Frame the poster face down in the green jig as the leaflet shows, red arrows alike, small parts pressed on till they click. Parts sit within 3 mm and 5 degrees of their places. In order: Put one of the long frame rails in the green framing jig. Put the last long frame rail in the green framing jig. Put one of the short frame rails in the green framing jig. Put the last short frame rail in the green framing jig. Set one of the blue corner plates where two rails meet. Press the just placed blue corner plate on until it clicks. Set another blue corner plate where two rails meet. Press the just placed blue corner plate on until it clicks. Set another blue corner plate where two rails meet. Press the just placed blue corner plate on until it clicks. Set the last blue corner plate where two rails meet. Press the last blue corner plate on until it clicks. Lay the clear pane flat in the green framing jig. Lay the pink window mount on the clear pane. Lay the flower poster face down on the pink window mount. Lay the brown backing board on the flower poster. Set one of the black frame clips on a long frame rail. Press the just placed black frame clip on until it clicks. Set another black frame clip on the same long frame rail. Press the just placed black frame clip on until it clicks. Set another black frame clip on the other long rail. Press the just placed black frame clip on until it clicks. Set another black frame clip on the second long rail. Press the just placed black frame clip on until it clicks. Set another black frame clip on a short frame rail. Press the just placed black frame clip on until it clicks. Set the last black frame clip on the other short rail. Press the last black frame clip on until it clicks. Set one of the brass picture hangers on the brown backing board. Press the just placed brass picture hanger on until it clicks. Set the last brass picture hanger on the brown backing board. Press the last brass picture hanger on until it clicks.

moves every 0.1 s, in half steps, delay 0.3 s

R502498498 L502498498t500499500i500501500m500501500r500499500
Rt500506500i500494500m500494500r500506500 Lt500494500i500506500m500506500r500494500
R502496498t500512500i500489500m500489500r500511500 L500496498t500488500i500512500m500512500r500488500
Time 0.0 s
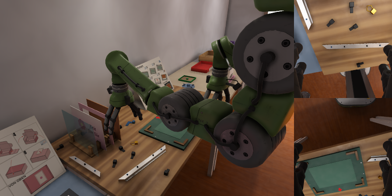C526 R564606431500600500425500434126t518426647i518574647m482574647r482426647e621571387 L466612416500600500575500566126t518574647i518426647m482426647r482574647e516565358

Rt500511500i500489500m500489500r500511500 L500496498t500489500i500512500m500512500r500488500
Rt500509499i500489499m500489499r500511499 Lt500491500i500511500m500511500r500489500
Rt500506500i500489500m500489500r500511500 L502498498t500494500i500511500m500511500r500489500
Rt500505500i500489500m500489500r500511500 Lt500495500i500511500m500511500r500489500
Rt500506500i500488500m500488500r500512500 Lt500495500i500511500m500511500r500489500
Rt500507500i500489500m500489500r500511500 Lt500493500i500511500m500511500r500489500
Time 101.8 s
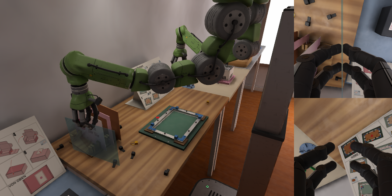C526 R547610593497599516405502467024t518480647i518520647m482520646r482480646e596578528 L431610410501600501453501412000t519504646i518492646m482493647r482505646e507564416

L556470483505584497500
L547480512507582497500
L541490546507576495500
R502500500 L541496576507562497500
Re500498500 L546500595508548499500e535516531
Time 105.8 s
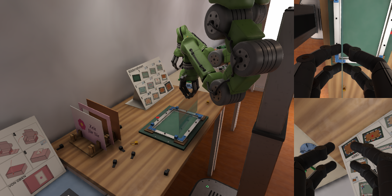C526 R548610592496599516405502467024t518480647i518520647m482520646r482480646e596578528 L545613479506600503418503557000t519504646i518492646m482493647r482505646e565576409

L495530505495504493500
L495518503497500493500
L498508500497500495500
L505504495498500498500
L508502491498500498500
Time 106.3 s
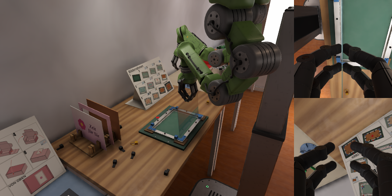C526 R548610592496599516405502467024t518480647i518520647m482520646r482480646e596578528 L545618481511599499420510559000t519504646i518492646m482493647r482505646e564578412

L508500489
L502500486
L498500486498500500500
L497504495496500499500
L497508506494500499500
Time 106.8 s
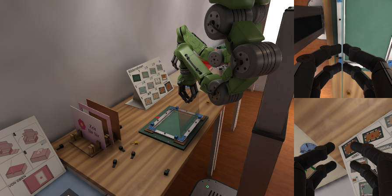C526 R549610592496599516405502467024t518480647i518520647m482520646r482480646e596578528 L546619479514599497420513559000t519504646i518492646m482493647r482505646e564578412

L500512512490500498500
L499512516490502498500
L488510520492502497500e486486536
Re498506502 L475510524493500495500t500489494i500518491m500519490r500481489e484480542
L465514526494500491500t500496498i500506497m500507497r500493497
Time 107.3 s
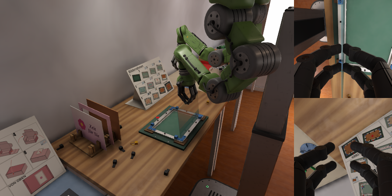C526 R549610592496599516405502467024t518480647i518520647m482520646r482480646e596578528 L545622480515598491420517558000t519504646i518492646m482493647r482505646e563577414

L461518528494500491500t500501500i500499500m500499500r500501500
L461522528494500491500t500501500r500501500
L461526526494500491500r500499500e469494551
L463530524495500491500i500499500m500499500r500500499e469492547
L466534522497500493500t500502499i500497500m500498500r500501499e470498541
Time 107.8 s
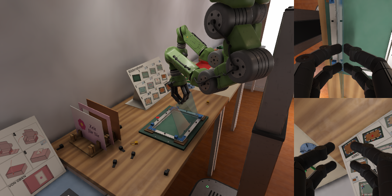C526 R548610592496599516405502467024t518480647i518520647m482520646r482480646e596578528 L537626487522596484422527557000t519506647i518491646m482492647r482507647e558573427

L468538519t500509499i500490500m500491499r500508499e476508534
L473540517t500505500i500495501m500496500r500504500
L475544516t500508500i500493501m500493500r500509500
L477546514t500504500m500497500r500507500
L482546511t500508500i500491500m500492500r500512500
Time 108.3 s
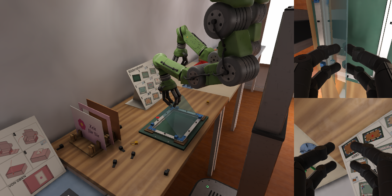C526 R549610593496599516405502467024t518480647i518520647m482520646r482480646e596578528 L527635494529594480425535556010t519512646i518486646m482487646r482511646e549572440

L486544508t500503500i500496500m500497500r500503500
L489544504t500508500i500492500m500493500r500505500
L491540503i500496500m500496500r500501500
L496532499t499511500i500491500m500491500r500507500
L498524500t499512499i500492500m500491500r500508500
